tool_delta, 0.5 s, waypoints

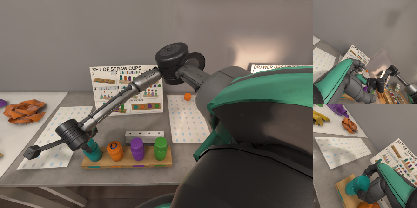R -271 472 265, 0 100 1, -51 -1 86, 42, tips 16 18 124, 23 75 125, 6 74 125, -10 43 55, -22 42 51. L -428 235 125, 99 6 13, 13 -2 -99, 82, tips 15 2 124, 21 -95 125, 4 -95 125, -12 -96 122, -27 -93 108. Base. Head -44 42. Camera 612, 1 68 73, 100 -1 0

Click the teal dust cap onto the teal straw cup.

R500500508500500500485t502535489i499480495m500483495r500499501l501500500 L500500500500500500499t500500500i500501500m500500500r500500500l499496498 B500500500 E501500
